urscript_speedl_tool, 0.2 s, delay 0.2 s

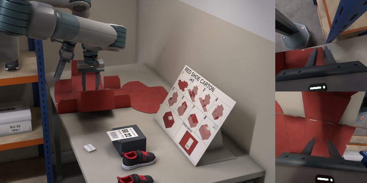R -218 818 1788, -4 99 12, -96 0 -27, 54. L -413 801 1908, -36 93 -10, -28 0 96, 32. Base. Camera 898, 1 42 91, 100 -3 0

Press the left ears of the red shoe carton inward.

speedl(in_tool([-0.001, 0.000, 0.080, 0.00, 0.00, 0.00]), a=5) # right
rq_move(96) # right
speedl(in_tool([-0.031, 0.001, 0.068, -0.04, 0.01, 0.03]), a=5) # left
rq_move(191) # left
set_base([0.000, 0.000, 0.00])
